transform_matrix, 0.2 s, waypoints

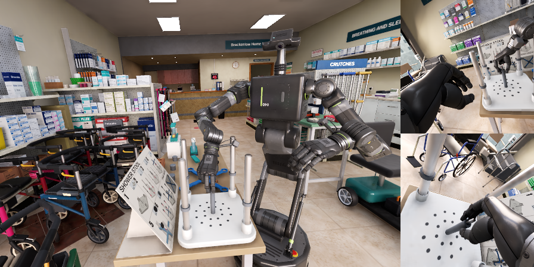R 587 -43 140, 2 3 -100, 92 38 3, 15, tips 15 31 125, 25 61 126, 6 61 125, -10 43 56, -22 41 51. L 468 226 269, 26 -51 -82, -83 32 -46, 11, tips 15 -34 125, 21 -60 125, 4 -60 125, -12 -61 122, -28 -63 110. Base. Camera 1100 361 552, -72 -64 -26, -66 75 -4
right matrix: -0.383 0.923 0.016 0.587 0.923 0.383 0.029 -0.043 0.021 0.026 -0.999 0.140; gripper: 0.015; thumb: 0.015 0.031 0.125; index: 0.025 0.061 0.126; middle: 0.006 0.061 0.125; ring: -0.010 0.043 0.056; little: -0.022 0.041 0.051
left matrix: -0.495 -0.830 0.257 0.468 -0.801 0.321 -0.505 0.226 0.336 -0.456 -0.824 0.269; gripper: 0.011; thumb: 0.015 -0.034 0.125; index: 0.021 -0.060 0.125; middle: 0.004 -0.060 0.125; ring: -0.012 -0.061 0.122; little: -0.028 -0.063 0.110
base: 0.000 0.000 0.000

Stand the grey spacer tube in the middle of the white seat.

right matrix: -0.383 0.923 0.017 0.588 0.923 0.383 0.030 -0.043 0.021 0.027 -0.999 0.149; gripper: 0.026; thumb: 0.015 0.024 0.125; index: 0.025 0.071 0.126; middle: 0.006 0.069 0.125; ring: -0.010 0.042 0.059; little: -0.021 0.040 0.053
left matrix: -0.496 -0.829 0.258 0.468 -0.801 0.322 -0.505 0.227 0.336 -0.457 -0.824 0.269; gripper: 0.012; thumb: 0.015 -0.033 0.125; index: 0.021 -0.060 0.126; ring: -0.012 -0.062 0.122
base: 0.000 0.000 0.001
